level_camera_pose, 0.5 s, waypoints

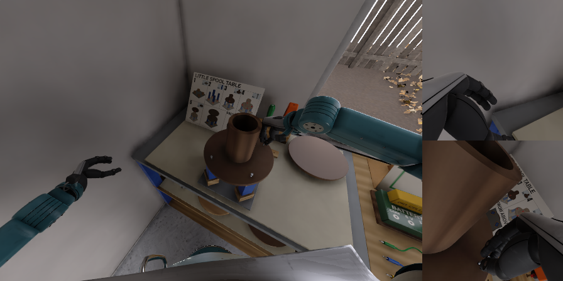R 209 404 362, 0 100 0, -29 0 96, 2, tips 15 38 124, 24 54 126, 6 56 126. L -383 470 294, 52 57 64, 78 0 -63, 57, tips 15 -11 124, 21 -83 125, 4 -83 125. Base. Head -6 48. Camera 626, 0 74 67, 100 0 0
R552601341500600500471500596002t500500500i500500500m500500500 L404618324552557564578500437057t500500500i500500500m500500500 B500500500 E500500

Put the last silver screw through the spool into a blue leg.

R553603341500600500471500596000t500502499i499499499m500499499 L404618324552557563577500437057i500501500 E501500
